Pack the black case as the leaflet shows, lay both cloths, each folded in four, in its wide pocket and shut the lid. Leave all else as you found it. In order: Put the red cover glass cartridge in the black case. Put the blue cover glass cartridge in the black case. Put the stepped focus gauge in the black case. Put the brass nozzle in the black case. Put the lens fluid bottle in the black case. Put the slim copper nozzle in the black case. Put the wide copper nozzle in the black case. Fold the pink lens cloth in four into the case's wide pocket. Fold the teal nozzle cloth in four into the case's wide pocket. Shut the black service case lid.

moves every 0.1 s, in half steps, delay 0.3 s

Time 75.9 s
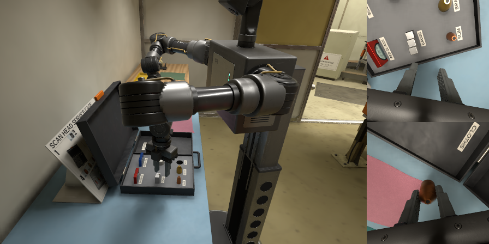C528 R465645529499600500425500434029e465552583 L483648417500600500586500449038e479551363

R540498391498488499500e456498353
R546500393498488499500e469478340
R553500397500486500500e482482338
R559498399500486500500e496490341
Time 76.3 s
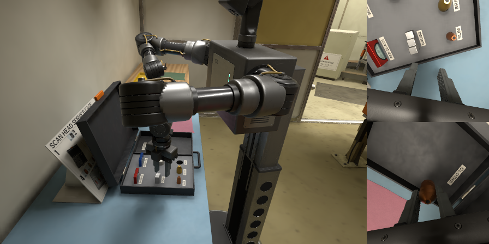C528 R472645506500600501432500427029e451551556 L483648417500600500586500449038e479551363

R564498401500488500500e505500352
R566498404498488499500e519500355
R569504407498488499500
R566508410500488500500
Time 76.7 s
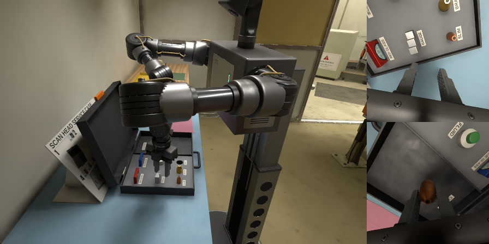C528 R482645485499600501438500421029e446549523 L484648417500600500586500449038e479551363

R554526425500490500500
R538548447500492500500
R520560473
R505556491498498499500
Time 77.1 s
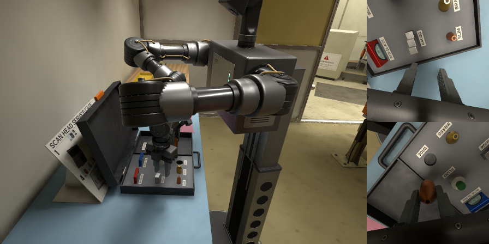C528 R496646466499600500445500416029e451550495 L484648417500600500586500449038e479551363

R500534500
hold
hold
hold
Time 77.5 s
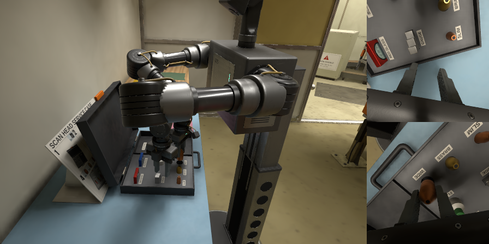C528 R501657458500600501448500414029e454561485 L484648417500600500586500449038e479551363

hold
R499500502
R499504502
R499510502
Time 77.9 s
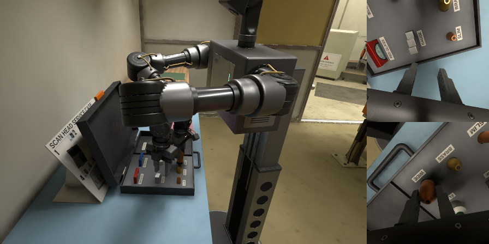C528 R501658458500600500448500414029e454562486 L484648417500600500586500449038e479551363

R499512502
R499512502
R500510500
R500510500
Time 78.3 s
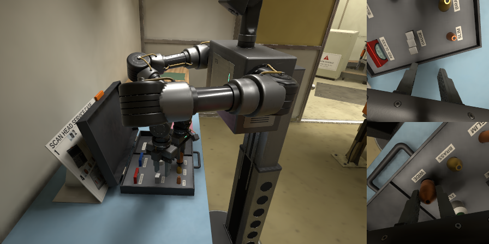C528 R501659458500600500448500414029e454563486 L484648417500600500586500449038e479551363

R500510500
R500512500
R500512500
R500512500
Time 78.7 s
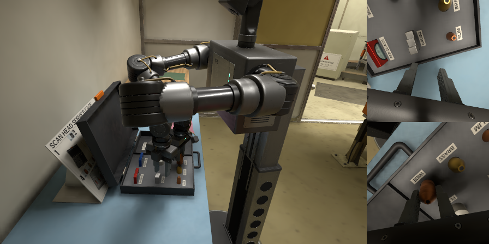C528 R501662459500600500448500414029e454566486 L484648417500600500586500449038e479551363

R500510500
R500510500
R500510500
R500512500
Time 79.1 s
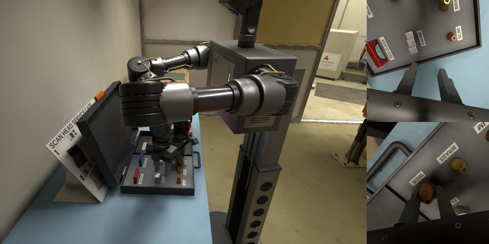C528 R500664458500600500448500414029e455568487 L484648417500600500586500449038e479551363

R500510500
R500498500
hold
R500500500
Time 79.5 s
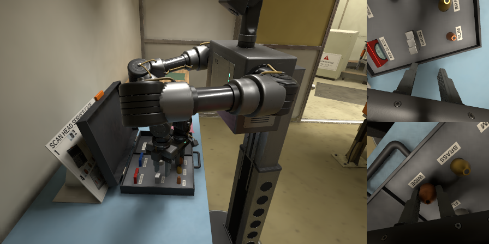C528 R500666458500600500448500414029e455570487 L484648417500600500586500449038e479551363

hold
hold
hold
R500500500500500500515
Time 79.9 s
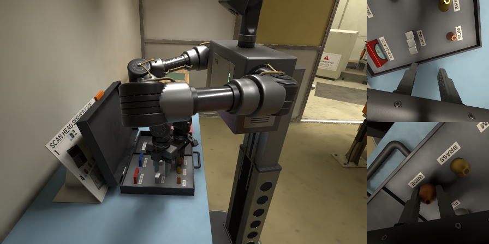C528 R500666458500600500448500414029e455570487 L483648417500600500586500449038e479551363

hold
hold
hold
hold
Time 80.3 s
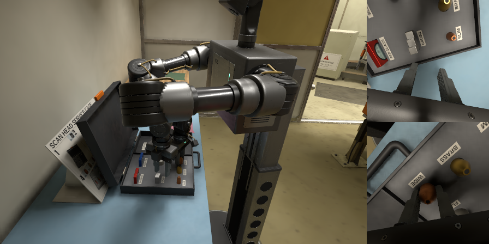C528 R500666459500600500448500414029e455570487 L484648417500600500586500449038e479551363

hold
R502492501 L498500499500496500497
R502466501 L489500501500482500497
R498438499 L480500502500466500500
R488416498 L472500503500454500500
